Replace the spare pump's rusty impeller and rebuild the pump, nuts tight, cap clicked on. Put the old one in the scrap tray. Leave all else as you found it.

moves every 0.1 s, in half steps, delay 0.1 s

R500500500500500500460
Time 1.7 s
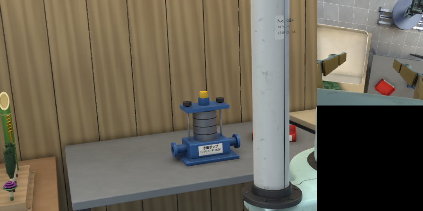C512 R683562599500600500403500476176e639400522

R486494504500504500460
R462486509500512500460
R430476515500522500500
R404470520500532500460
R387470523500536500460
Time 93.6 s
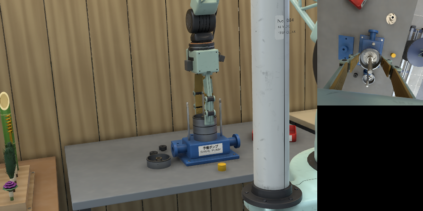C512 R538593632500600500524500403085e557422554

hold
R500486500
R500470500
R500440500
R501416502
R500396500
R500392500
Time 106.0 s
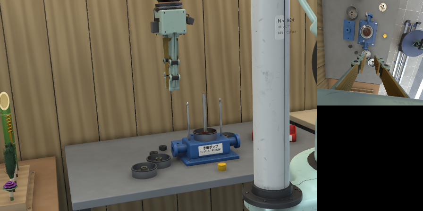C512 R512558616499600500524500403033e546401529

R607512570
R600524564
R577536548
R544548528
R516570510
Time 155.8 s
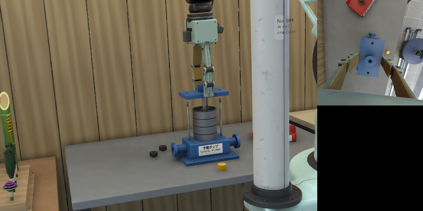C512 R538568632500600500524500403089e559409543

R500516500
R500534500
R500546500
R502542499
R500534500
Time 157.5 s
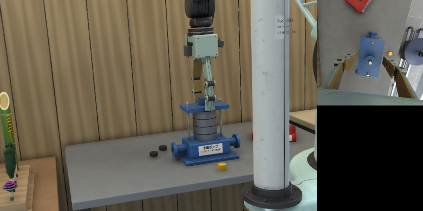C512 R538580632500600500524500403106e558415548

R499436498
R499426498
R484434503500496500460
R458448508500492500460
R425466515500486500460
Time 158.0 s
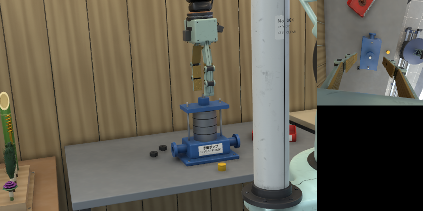C512 R535564632500600501526501403098e558408541

R396484519497484499460
R378504521497482499469
R373524521500480500500
R385548518501480502500
R401574519502480504500
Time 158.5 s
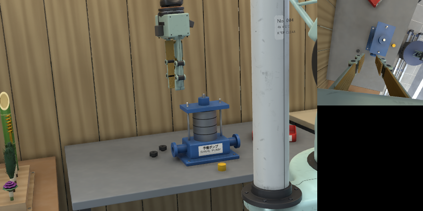C512 R508563637501600499540499409046e541418545

R423600515502480504500
R442614509503480503500
R459624508503480503500
R472630506502480504500
R484624503502482504500
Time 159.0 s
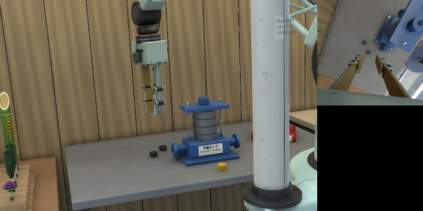C512 R492587640502600499555498416046e530434554

R492612502503484503500
R497586499503488503500
R500556500503494503500
R503524501
R500508500
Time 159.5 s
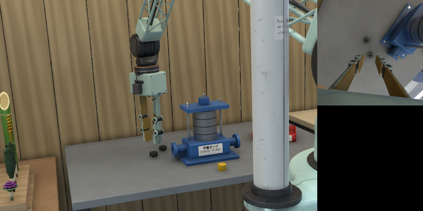C512 R489613641501600499565499424046e526449562

R500504500
hold
hold
R500518500500498500500
R500536500500496500500
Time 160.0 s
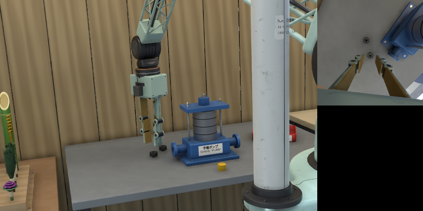C512 R489613641500600500565500424046e526449562

R500550500
R500546500
R500536500
R499524503
hold
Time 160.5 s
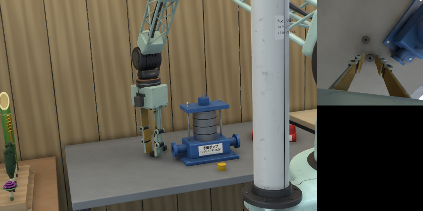C512 R489624641500600499566499425046e524456565

R500502500
R501500497500500500472
hold
R500500500
hold
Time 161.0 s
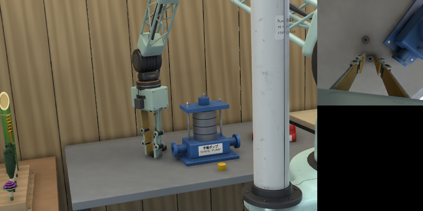C512 R489625641500600500566500425032e524457565

hold
hold
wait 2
R500480500
R500454500500498500500
R500418500500486500500
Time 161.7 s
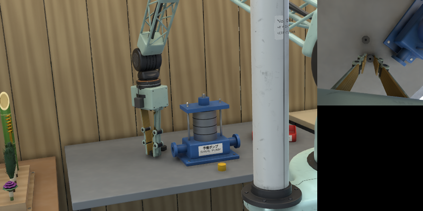C512 R489621641500600500566500425028e525454564

R502394499500474500500
R505378497497464499500
R510372498497460499500
R514374496497456499500
R521376493497456499500
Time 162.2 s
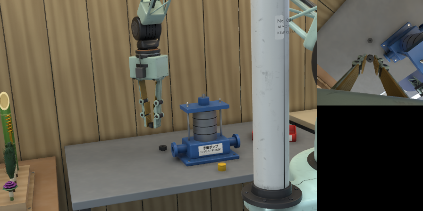C512 R491593640500600501584501446028e529438556

R534378487497456499500
R547386483497456497500
R566408476497458497500
R581436471497460499500
R596472465497460499500
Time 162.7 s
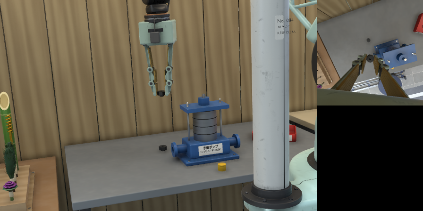C512 R503565636500600501599501483028e539418544

R601498462497462497500
R581522471497468497500
R553536482497476497500
R524536491498486496500
R507528497
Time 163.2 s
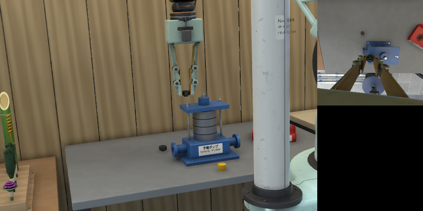C512 R522569628499600500599501512028e551410541

R500512500
hold
hold
hold
R502506499
R502512499
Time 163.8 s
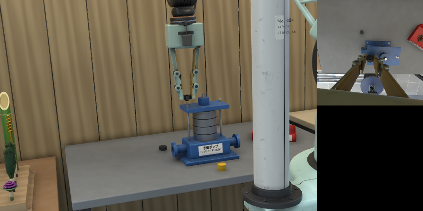C512 R522570628500600500599500512028e551410541

R502514499
R500512500
R500508500
hold
hold
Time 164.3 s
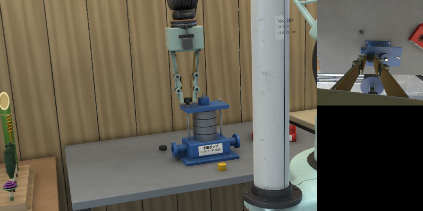C512 R523573628500600500599500512028e550412543

hold
R500510500
R500518500500504500500
R500516500500534500500
R500504500500566500500
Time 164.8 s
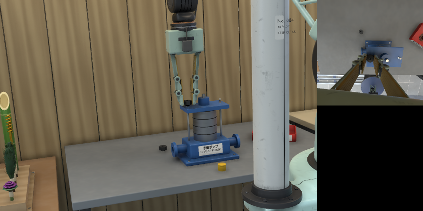C512 R523575628500600500600500503028e550413544

R500504500500582500500
R500504500500584500500
R500504500500584500500
R500504500500584500500
R500504500500584500500
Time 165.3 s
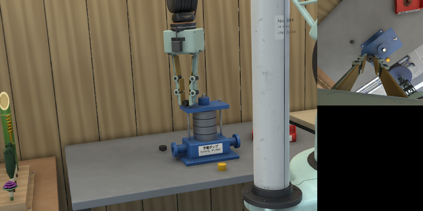C512 R522575628500600500580500440028e550413544

R500504500500586500500
R500504500500586500500
R500504500500584500500
R500504500500584500500
R500504500500584500500
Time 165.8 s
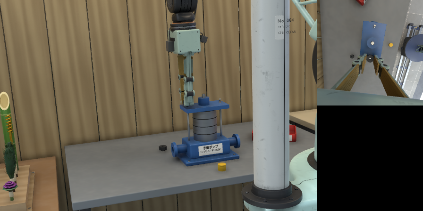C512 R522575628500600500516500401028e550413544

R500504500500586500500
R500504500500586500500
R500504500500584500500
R501504502500584500500
R501504502500584500500
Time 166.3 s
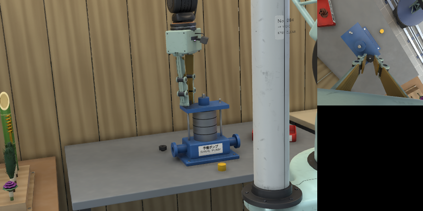C512 R522575628500600500437500422028e550413544

R501504502500586500500
R500504500500586500500
R501504502500584500500
R501504502500584500500
R501504502500586500500
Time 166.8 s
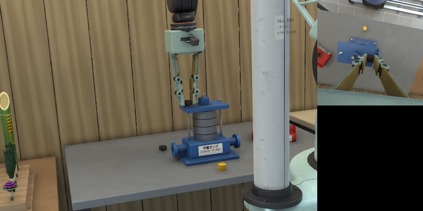C512 R522575629500600500402500480028e550413544

R501504502500586500500
R501504502500584500500
R501504502500584500500
R501504502500584500500
R503504501500584500500
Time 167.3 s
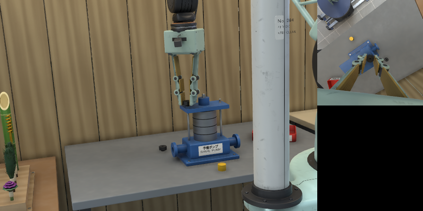C512 R523575629500600500416500554028e550413544

R503504501500586500500
R503504501500586500500
R500504500500586500500
R502504499500584500500
R502504499500570500500
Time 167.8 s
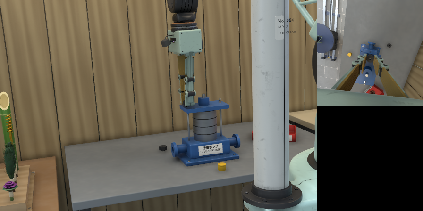C512 R523575628500600500485500599028e550413544

R503504501500538500500
hold
hold
R503504501500500500510
hold
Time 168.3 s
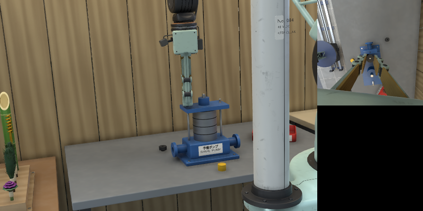C512 R523575628500600500501500600028e550413544

hold
hold
R499498498500496500500
R497498499500470500500
R497498499500438500500
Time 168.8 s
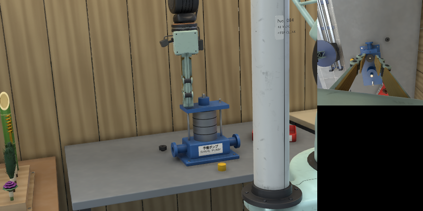C512 R523576628500600500493500600039e550413544

R498496501500420500500
R500498500500416500500
R500500500500416500500
R500500500500416500500
R500500500500416500500
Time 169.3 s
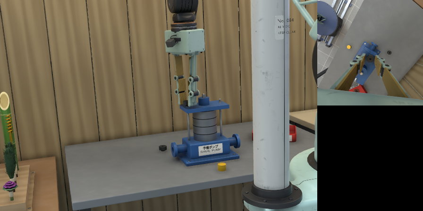C512 R523575628500600500432500573039e550413544

R500500500500416500500
R500500500500418500500
R500500500500418500500
R500500500500418500500
R500500500500416500500
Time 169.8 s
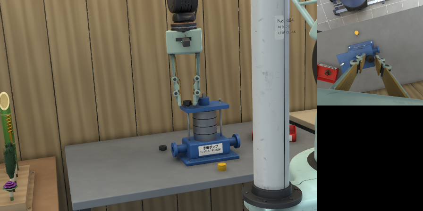C512 R523575628500600500400500506039e550413544

R500500500500416500500
R500500500500418500500
R500500500500418500500
R500500500500416500500
R500500500500416500500
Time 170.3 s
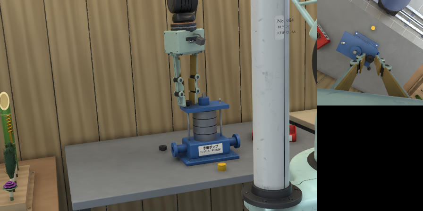C512 R523575628500600500430500429039e550413544

R500500500500416500500
R500500500500418500500
R500500500500418500500
R500500500500416500500
R500500500500416500500
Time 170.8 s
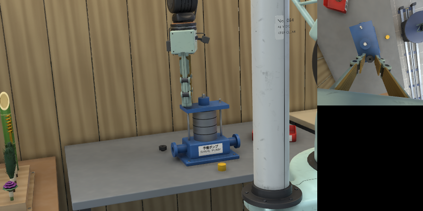C512 R523575628500600500499500400039e550413544

R500500500501416502500
R501500502501418502500
R501500502500418500500
R500500500500418500500
R499500498500416500500
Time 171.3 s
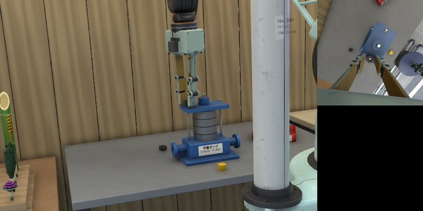C512 R523575629500600500562500422039e550413544

R500500500500416500500
R500500500500418500500
R500500500500422500500
R500500500500428500480
R500500500500454500500
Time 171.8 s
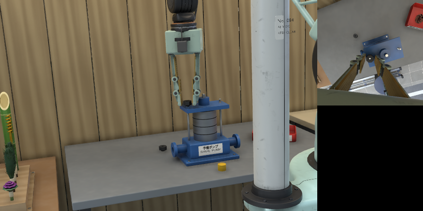C512 R523575628500600500599500485039e550413544

hold
hold
hold
hold
R500498500500504500500
